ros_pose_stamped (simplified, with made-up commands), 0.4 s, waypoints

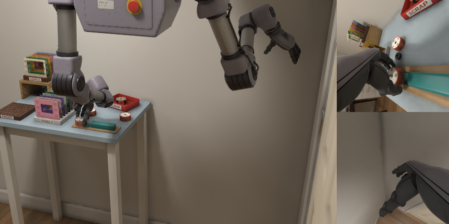R 535 -443 341, 46 15 -87, 13 -99 -10, 96, tips 15 -12 123, 26 105 124, 5 106 125, -16 106 122, -40 102 103. L 308 368 29, -22 27 -94, -77 -64 -1, 58, tips 15 -10 124, 24 -84 126, 5 -84 125, -11 -40 63, -27 -39 57. Base. Camera -1211 -495 816, 88 27 -40, 29 -96 1
right_pose: {position: {x: 0.5353, y: -0.4429, z: 0.3410}, orientation: {x: -0.967, y: -0.050, z: -0.241, w: 0.066}}
right_gripper: {position: 0.0960}
right_thumb: {thumb_x: 0.0150, thumb_y: -0.0120, thumb_z: 0.1231}
right_index: {index_x: 0.0259, index_y: 0.1054, index_z: 0.1244}
right_middle: {middle_x: 0.0050, middle_y: 0.1063, middle_z: 0.1253}
right_ring: {ring_x: -0.0161, ring_y: 0.1062, ring_z: 0.1217}
right_little: {little_x: -0.0397, little_y: 0.1020, little_z: 0.1032}
left_pose: {position: {x: 0.3081, y: 0.3683, z: 0.0294}, orientation: {x: -0.891, y: 0.418, z: 0.160, w: 0.079}}
left_gripper: {position: 0.0582}
left_thumb: {thumb_x: 0.0149, thumb_y: -0.0104, thumb_z: 0.1244}
left_index: {index_x: 0.0238, index_y: -0.0835, index_z: 0.1256}
left_middle: {middle_x: 0.0050, middle_y: -0.0838, middle_z: 0.1255}
left_ring: {ring_x: -0.0114, ring_y: -0.0405, ring_z: 0.0634}
left_little: {little_x: -0.0273, little_y: -0.0386, little_z: 0.0569}
base: {forward: 0.0000, left: 0.0000, turn_left: 0.000}

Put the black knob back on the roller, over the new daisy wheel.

right_pose: {position: {x: 0.5353, y: -0.4430, z: 0.3403}, orientation: {x: -0.967, y: -0.050, z: -0.241, w: 0.066}}
left_pose: {position: {x: 0.3081, y: 0.3683, z: 0.0374}, orientation: {x: -0.890, y: 0.418, z: 0.164, w: 0.080}}
left_gripper: {position: 0.0600}
left_thumb: {thumb_x: 0.0150, thumb_y: -0.0102, thumb_z: 0.1244}
left_index: {index_x: 0.0235, index_y: -0.0837, index_z: 0.1256}
left_middle: {middle_x: 0.0050, middle_y: -0.0840, middle_z: 0.1255}
left_ring: {ring_x: -0.0115, ring_y: -0.0405, ring_z: 0.0651}
left_little: {little_x: -0.0273, little_y: -0.0377, little_z: 0.0593}
base: {forward: 0.0000, left: 0.0001, turn_left: 0.000}
